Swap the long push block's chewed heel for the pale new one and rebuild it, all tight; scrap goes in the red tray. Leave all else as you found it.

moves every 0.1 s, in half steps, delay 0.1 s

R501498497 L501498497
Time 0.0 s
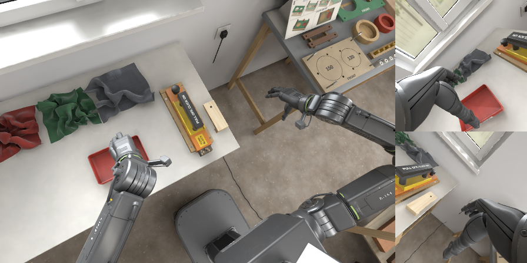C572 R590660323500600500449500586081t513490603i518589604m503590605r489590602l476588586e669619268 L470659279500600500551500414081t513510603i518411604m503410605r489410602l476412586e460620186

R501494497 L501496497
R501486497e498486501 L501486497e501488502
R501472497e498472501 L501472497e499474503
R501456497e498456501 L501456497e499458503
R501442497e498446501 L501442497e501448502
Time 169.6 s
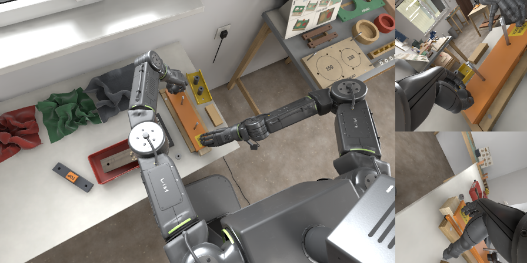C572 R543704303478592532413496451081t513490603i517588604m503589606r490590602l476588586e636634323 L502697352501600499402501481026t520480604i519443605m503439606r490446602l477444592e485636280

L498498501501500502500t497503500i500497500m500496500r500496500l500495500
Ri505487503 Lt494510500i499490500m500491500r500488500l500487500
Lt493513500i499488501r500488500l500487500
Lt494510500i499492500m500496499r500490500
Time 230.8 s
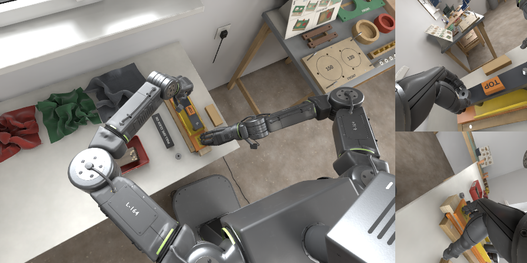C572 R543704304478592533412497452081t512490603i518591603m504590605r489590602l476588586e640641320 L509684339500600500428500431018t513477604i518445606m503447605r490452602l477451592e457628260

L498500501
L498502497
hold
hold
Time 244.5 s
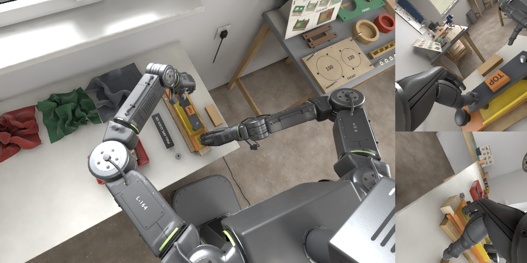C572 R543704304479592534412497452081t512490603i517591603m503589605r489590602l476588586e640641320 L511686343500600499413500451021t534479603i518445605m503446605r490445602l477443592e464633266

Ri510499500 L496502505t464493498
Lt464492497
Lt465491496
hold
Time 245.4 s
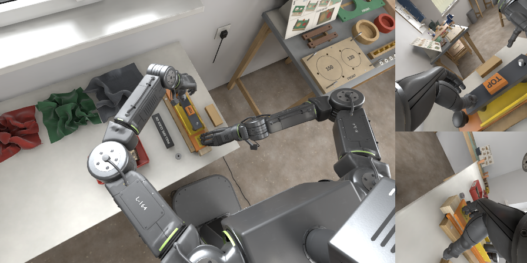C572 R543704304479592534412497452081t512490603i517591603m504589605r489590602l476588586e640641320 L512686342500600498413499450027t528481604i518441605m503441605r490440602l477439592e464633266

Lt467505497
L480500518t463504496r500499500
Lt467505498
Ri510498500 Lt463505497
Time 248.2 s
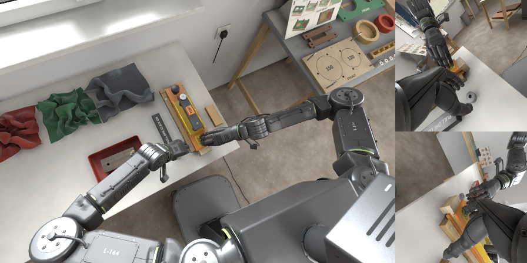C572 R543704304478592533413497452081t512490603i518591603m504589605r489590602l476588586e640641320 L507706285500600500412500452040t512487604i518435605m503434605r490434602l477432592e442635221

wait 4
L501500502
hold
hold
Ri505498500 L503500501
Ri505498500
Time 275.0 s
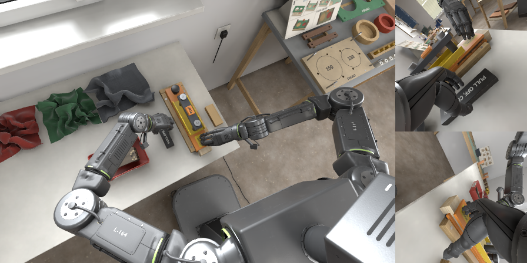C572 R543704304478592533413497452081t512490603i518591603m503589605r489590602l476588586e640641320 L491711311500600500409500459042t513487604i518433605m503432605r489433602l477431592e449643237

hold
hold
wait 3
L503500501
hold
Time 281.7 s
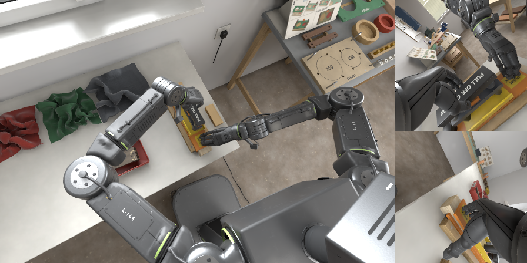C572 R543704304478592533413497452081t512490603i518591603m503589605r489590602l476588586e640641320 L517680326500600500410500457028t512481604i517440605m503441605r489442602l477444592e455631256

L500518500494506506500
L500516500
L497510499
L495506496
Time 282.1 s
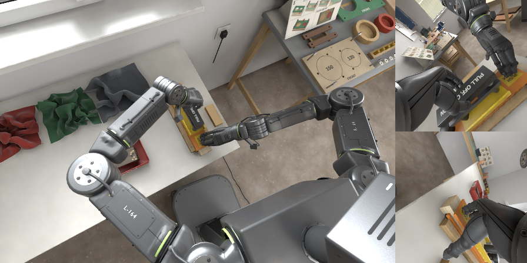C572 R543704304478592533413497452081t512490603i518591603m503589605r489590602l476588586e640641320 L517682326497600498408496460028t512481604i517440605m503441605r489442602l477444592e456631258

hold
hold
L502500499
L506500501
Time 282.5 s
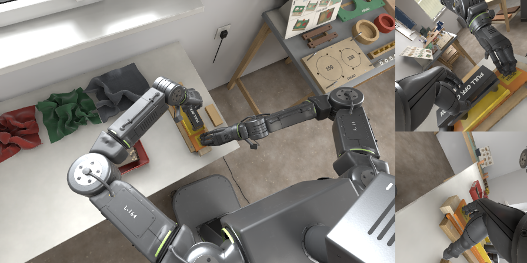C572 R543704304478592533413497452081t512490603i518591603m503589605r489590602l476588586e640641320 L516683326497600498408496460028t512481604i517440605m503441605r489442602l477444592e456631258

hold
hold
L500502500
L496502498
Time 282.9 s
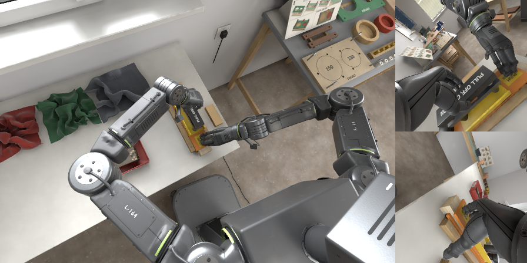C572 R543704304478592533413497452081t512490603i518591603m503589605r489590602l476588586e640641320 L517683326497600498408496460028t512481604i517440605m503441605r489442602l477444592e456632258

L496506498t501472490r501505498l499501500
L498508497
Ri506497501 L499510498
L499508498
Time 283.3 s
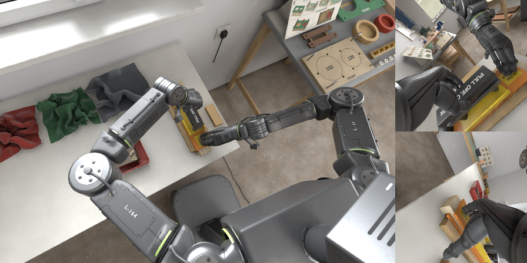C572 R543704304478592533413497452081t512490603i518591603m503589605r489590602l476588586e640641320 L517684326497600498408496460028t512481604i517440605m503441605r490442602l476444592e456632258

L499506498
hold
hold
hold
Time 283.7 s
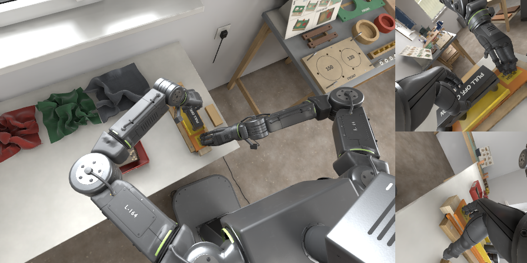C572 R543704304478592533413497452081t512490603i518591603m503589605r489590602l476588586e640641320 L517685326497600498408496460028t512481604i517440605m503441605r490442602l476444592e456633258

hold
Lr500504499l501501500
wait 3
L500504500t502467487i500519494m500509497r501505499l500502500
L500510500t504458479i499525491m500512495r501506498
L499514498t504457478
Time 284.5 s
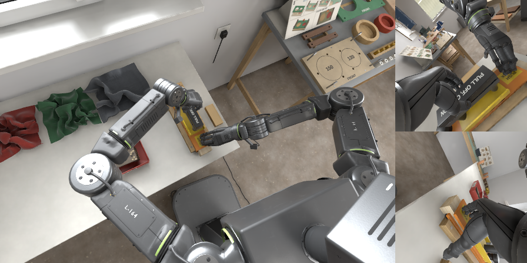C572 R543704304478592533413497452081t512490603i518591603m503589605r489590602l476588586e640641320 L517685326497600498408496460028t512481604i518440605m503441605r490442602l477445592e456633258

L499516498t505455476i499527490m501515496l500503499
Ri506497501 L499518498498500501500i501527490m501514496r500505499
L499520498
Lt503454475i494525491l500501500
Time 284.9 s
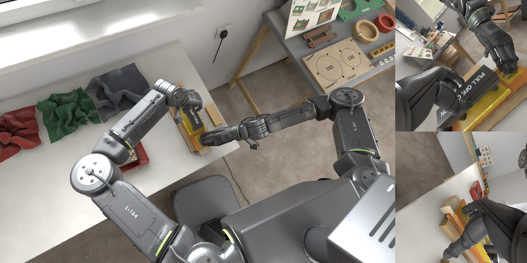C572 R543704304479592533412497452081t512490603i518591603m503589605r489590602l476588586e640641320 L517686326497600498408497460027t514482605i524442605m503443605r490443601l477446591e457633258

Lt505453474m501513495l499502500
Li496526490
hold
hold
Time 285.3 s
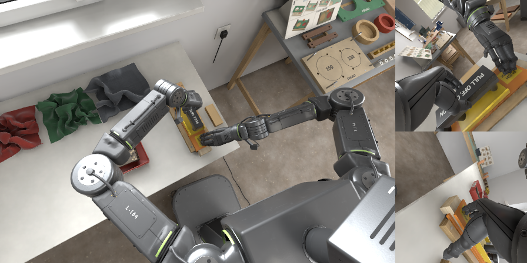C572 R543704304479592533412497452081t512490603i517591603m503589605r489590602l476588586e640641320 L517686326497600498408496461027t513482604i514442605m503443605r489443601l476446591e457633258

hold
L497510499
L497504499
L497500499
L499498498
L499496498
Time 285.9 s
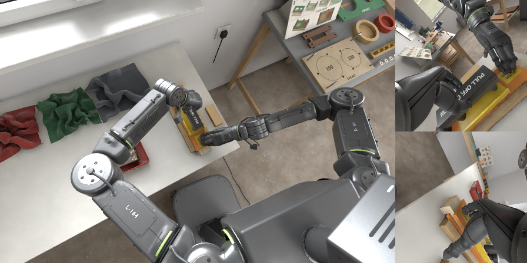C572 R543704304478592533413497452081t512490603i517591603m503589605r489590602l476588586e640641320 L517686326497600498408496461027t513482604i515442605m503442605r489443602l477446591e457633258

L499494498
hold
hold
hold
hold
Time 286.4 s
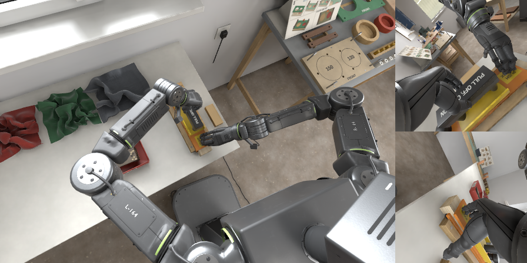C572 R543704304478592533413497452081t512490603i518591603m503589605r489590602l476588586e640641320 L517686326497600497408496461027t513482604i515441605m503442605r489443602l477446591e457633258

L499498498500500500500
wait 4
L499498498500500500500
hold
hold
Ri507497501
R500506500 Lt503467487i501518494m500510496r501504499l500501500
R500490500 L499496498500498500500t500492498i501505499m500503499r500501500
R501466502 L499496498500496500500t500501500i500499500m500499500r500499500l500499500
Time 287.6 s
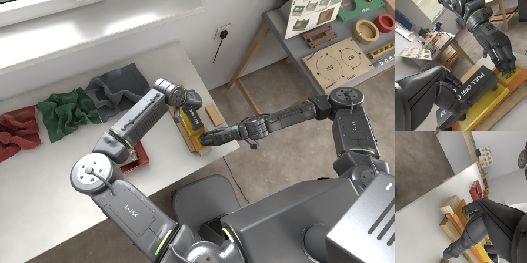C572 R543704304479592533413497452081t512490603i518591603m503589605r489590602l476588586e640641320 L517686326497600498408496462028t513482604i515441605m503442605r489443602l477446591e457633258

R503434505500500493500 Lt500501500i499499500m501499500r500498500l500498500
R505408511495500492500 L499492498t500501500i499498500m500498500r500498500l500498500
R510398522488500489500i496503499 L501476497t500501500i499498500m500498500r500498500l499497500
R511404528483500489500i494504499 L499456491t500506500i500494500m500494500r500494500l499491500
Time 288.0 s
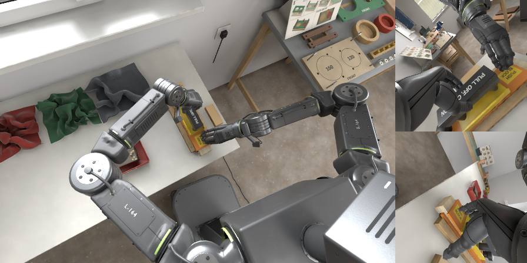C572 R543696305481593533412499452081t512490603i524585605m503589605r489590602l476588586e640635322 L517685326497600498408496460033t514484605i515439606m503439605r489441602l477444591e456633258

R511422528482500490500 L495428477t500509500i502489500m500489500r500488500l500485500
R509444521486500493500 L489412457t499508500m500490500r500489500
R506466513i499501500 L482406436i502496500m500495500r500494500
R503482505 L477414422l501498500
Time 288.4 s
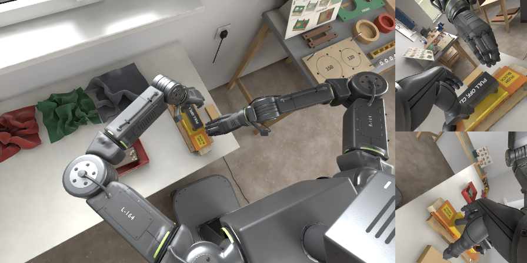C572 R545684309486596524412500452081t512490603i518589604m503589605r489590602l476588586e641623323 L516676324497600498408496460050t513492605i516429606m503430606r489430602l477430592e454629256

L479432428l500499500
L484454443t500499500i501500500l500499500e475474459
L491472465t500499500l500498500
L497486481
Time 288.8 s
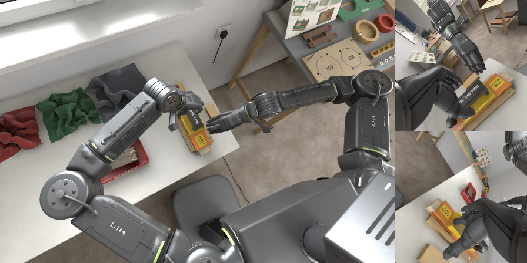C572 R546681310487597523412500452081t512490603i518588605m503589605r489590602l476588586e642621323 L513665313497600498408497460053t513494605i517428606m503428606r489428602l477428592e448624247

hold
hold
R501498497
hold
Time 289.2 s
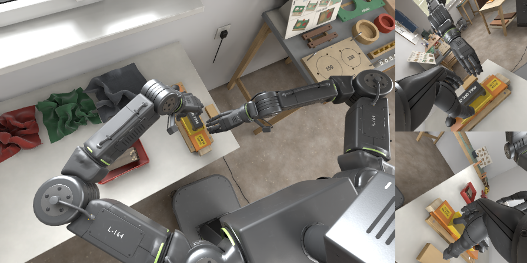C572 R546681310487597523412500452081t512490603i518588605m503589605r489590602l476588586e642621323 L512663311497600498408496460052t513493605i518428606m503428606r489428602l477426592e447623245

hold
hold
hold
hold
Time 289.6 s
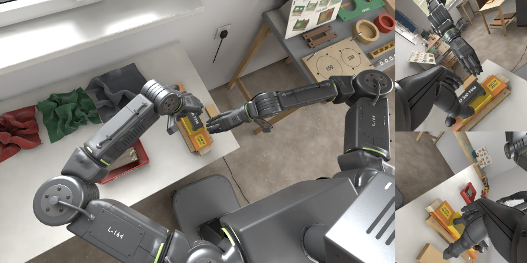C572 R546681310487597523412500452081t512490603i518588605m503589605r489590602l476588586e642621323 L512663311497600497408496460052t513493605i518428606m503428606r489428602l477426592e447623245

R501500497
L501498497
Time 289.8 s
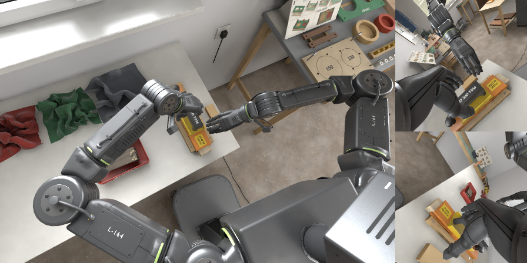C572 R546681310487597523412500452081t512490603i518588605m503589605r489590602l476588586e642621323 L512663311497600497408496460052t513493605i518428606m503428606r489428602l477426592e447623245

hold
hold
R501500497
hold
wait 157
done
